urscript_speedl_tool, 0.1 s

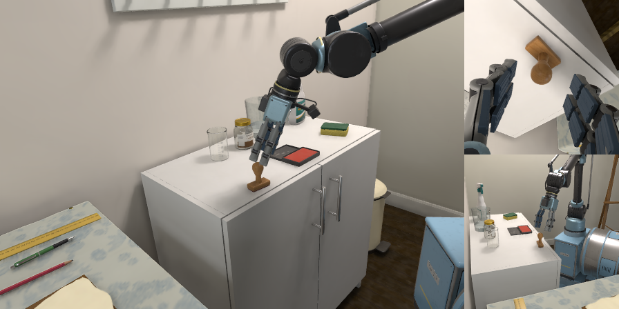R 58 330 796, -34 94 11, -34 -1 -94, 66. Camera 441, -3 39 92, 100 8 0

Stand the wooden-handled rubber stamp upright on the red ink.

speedl(in_tool([0.000, 0.002, 0.059, 0.07, 0.03, -0.03]), a=5)
rq_move(129)
